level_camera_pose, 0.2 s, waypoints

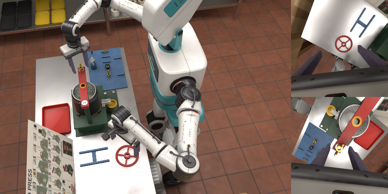R -317 1132 975, 0 100 0, -81 0 -59, 63. L -78 1205 576, 0 100 0, -77 0 64, 128. Base. Camera 1409, 1 82 57, 100 -1 0
R421783494500600500419500441063 L480801394500600500423500564128 B500500500

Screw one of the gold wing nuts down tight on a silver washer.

R421783494500600500453500411063
